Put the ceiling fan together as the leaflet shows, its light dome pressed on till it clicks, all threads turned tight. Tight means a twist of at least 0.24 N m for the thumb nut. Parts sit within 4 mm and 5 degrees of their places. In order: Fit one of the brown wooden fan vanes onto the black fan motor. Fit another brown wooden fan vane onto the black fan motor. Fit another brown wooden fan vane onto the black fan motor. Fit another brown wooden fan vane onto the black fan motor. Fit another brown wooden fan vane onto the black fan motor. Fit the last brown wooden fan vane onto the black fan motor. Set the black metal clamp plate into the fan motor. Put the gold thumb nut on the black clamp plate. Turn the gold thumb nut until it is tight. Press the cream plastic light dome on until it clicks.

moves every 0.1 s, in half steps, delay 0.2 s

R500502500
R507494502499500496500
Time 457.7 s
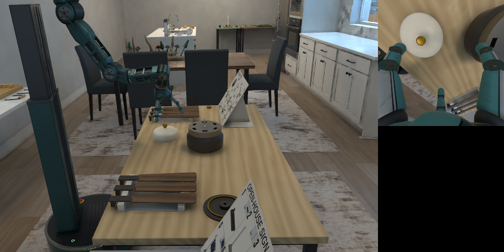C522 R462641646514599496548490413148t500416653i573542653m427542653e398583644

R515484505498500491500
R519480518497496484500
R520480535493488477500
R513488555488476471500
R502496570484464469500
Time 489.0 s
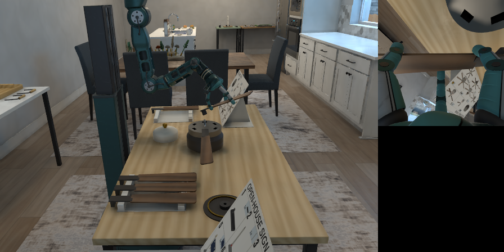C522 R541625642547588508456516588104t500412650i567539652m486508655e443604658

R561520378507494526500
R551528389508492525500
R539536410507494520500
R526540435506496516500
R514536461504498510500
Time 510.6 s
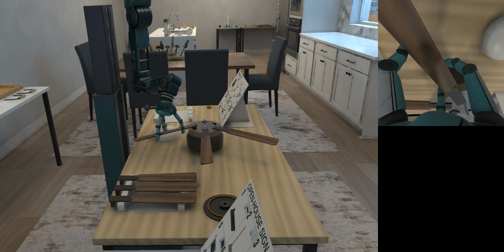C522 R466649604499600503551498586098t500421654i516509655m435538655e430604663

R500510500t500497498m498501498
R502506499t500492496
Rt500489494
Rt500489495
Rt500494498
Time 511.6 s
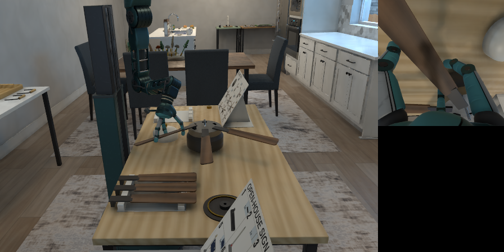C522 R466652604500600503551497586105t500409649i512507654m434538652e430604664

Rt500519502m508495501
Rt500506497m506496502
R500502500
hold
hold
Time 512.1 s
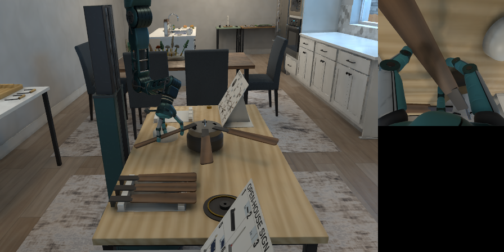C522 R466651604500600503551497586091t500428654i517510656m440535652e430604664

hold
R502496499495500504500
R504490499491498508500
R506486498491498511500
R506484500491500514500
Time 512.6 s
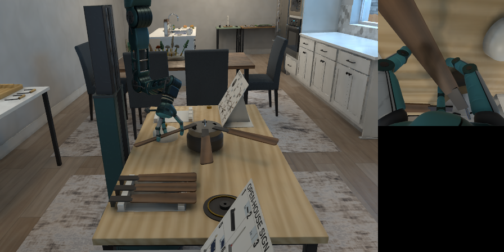C522 R466651603498600502551499586091t500427652i517510656m441534653e430604664

R505484503491500514500
R505484503491502514500
R504488502494502511500
R504492502495502510500
R503500500
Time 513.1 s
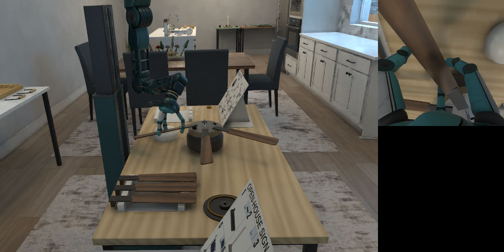C522 R467646604487599493549512586091t500427652i517510656m441534653e431604661

hold
hold
hold
R502506499503500500500
R502508499506502500500
R502510499507502502500
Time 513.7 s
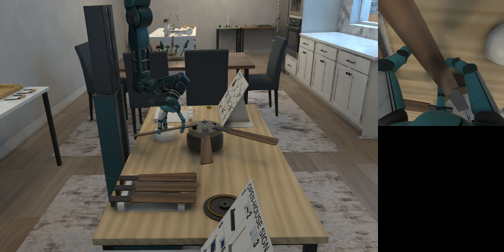C522 R467645604484598492549515586090t500427652i517510656m442534653e432604660

R502512499
R502514499503500500500
R502514499502502499500
Rt500497501m490506498
Rt500499502m486508497
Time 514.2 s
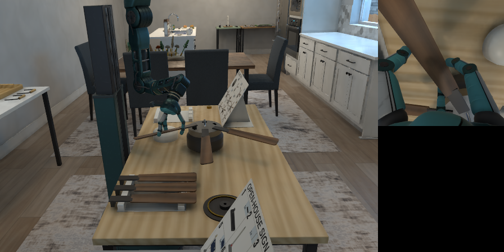C522 R467648604483599496549512587089t500426652i517510656m442533653e433604660

Rm484509495
Rt500500502m495503498
R502502499499502498500t500497501m504497501
R500502497498502494500t500493499m508495503
R500500497495502491500
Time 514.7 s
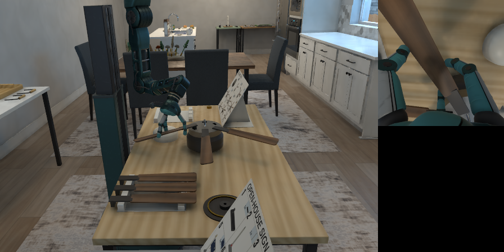C522 R467649604483599497549511587102t500423654i515509655m428542650e433604660

R500500500494500487500
R498500501492500485500t500505500m505497501
R498500501492498485500t500506498m508495501
R498500501494498487500t500506498m512493502
R498500501t500502498m514492502
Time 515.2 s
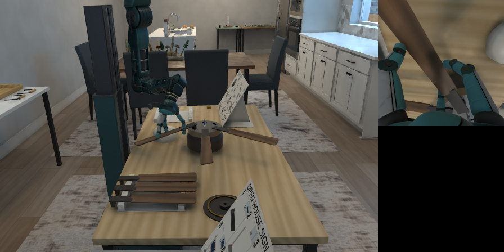C522 R467649603492599493550510586100t500416652i511507654m433539652e429604663

R498500501499498496500t500498500m516491502
Rt500499502m516491502
R498502501502498499500t500499502i495497497m501500501
R500502500502498499500t500501502i498499499m491505500
Rt500502501m489506499
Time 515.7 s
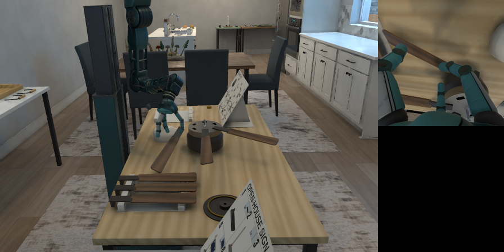C522 R467648604497599490550510586081t500419650i503502649m447531653e426603665

Rm492505499
R500504500
Rm498501499
R500502500
hold
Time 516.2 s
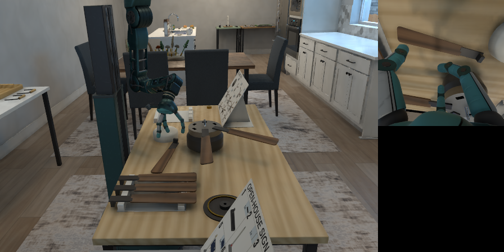C522 R467648604498600490550509586084t500421653i500500648m438536653e426603665

B498500499
B492500495
B481500489
B470501481
B459501475
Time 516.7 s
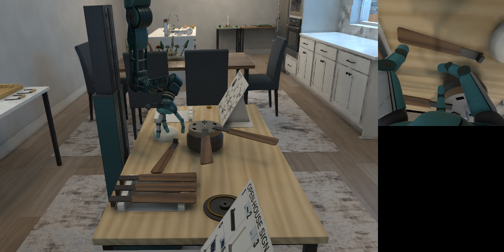C522 R466648603498600490550509586085t500421653i500500648m437536652e425603665

B450501470
B442502467
R497502500 B436502461
B433502460
B431502459
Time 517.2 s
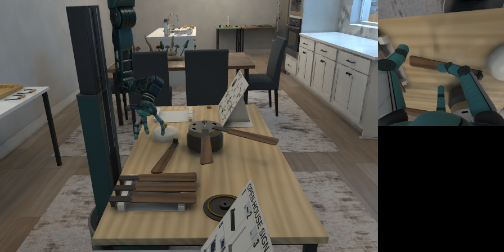C522 R438648599497600491558509581085t500421653i500500648m437536652e404603665

B431503458
B433503460
B438502464
B445502468
B453502471
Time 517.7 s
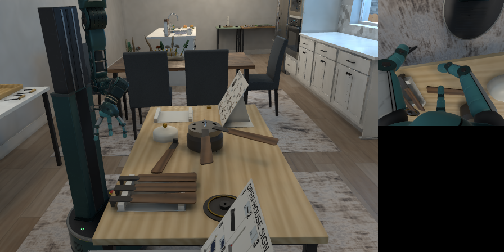C522 R393648599496600491570509571085t500421653i500500648m437536652e369603669

B462501477
B471501485
B483501491
B494500496
hold
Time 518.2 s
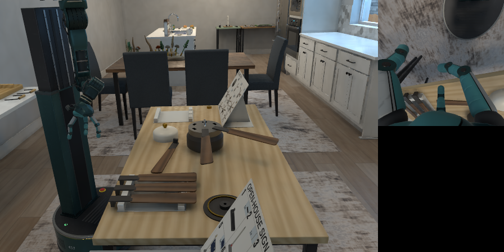C522 R364648602495600491576509564085t500421653i500500648m437536652e347603674

R507504499
hold
hold
hold
hold
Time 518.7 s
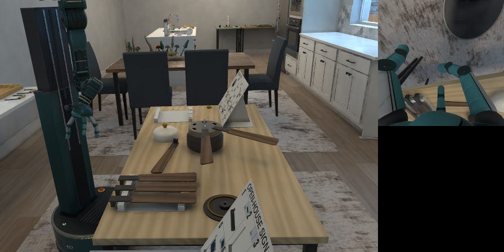C522 R363648602495600492576509564085t500421653i500500648m437536652e346603675

hold
hold
R500504500
R500516500e502514499
R498532501e502532499
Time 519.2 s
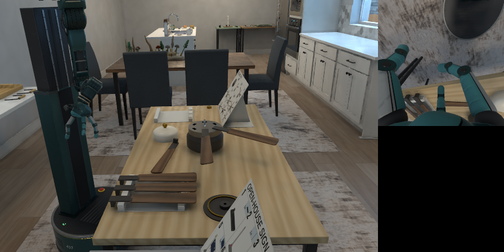C522 R363648603495600492576509564085t500421653i500500648m437536652e346603675

R500546500e502544499
R500550500e500544500
R502546499e502542499
R500534500e502538499
R500518500e502522499
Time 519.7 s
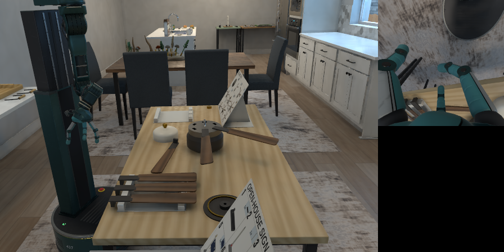C522 R363656603495600492576509564085t500421653i500500648m437536652e346611675

R500506500
hold
hold
hold
R503490500t500510500i515509504m503498500
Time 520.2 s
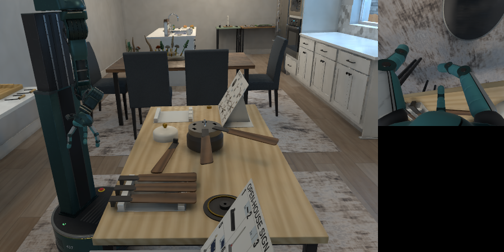C522 R363660603495600492576509564085t500421653i500500648m437536652e346616675

R508474501496498498500t500520500i533519505m508496500
R526460499490492495500t500522500m511494500
R547452502485484489500t500519499m511494500
R575452504478476484500t500514500m511494500
R597458508474472480500t500512500m511494500
